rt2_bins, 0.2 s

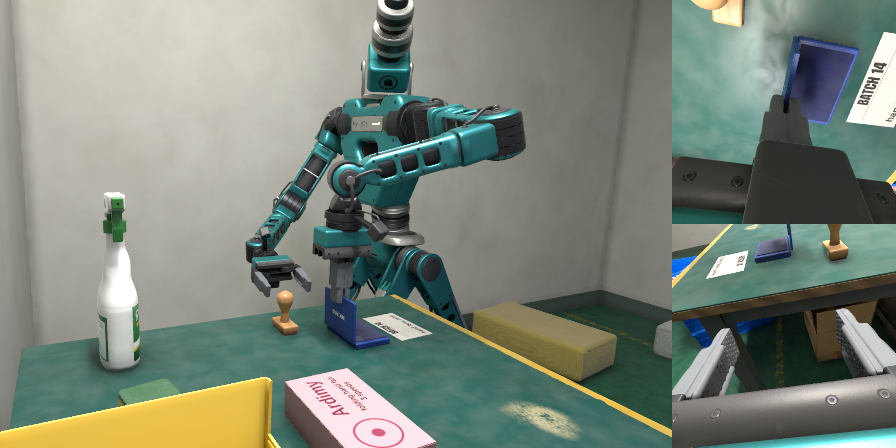R 384 140 15, 0 98 -21, 100 0 0, 92. L 410 434 86, 1 -1 -100, -100 0 -1, 3. Camera 841 1187 362, -48 -86 -17, -88 48 4

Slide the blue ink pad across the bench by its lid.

0 128 128 128 128 128 128 4 127 160 128 128 128 128 255
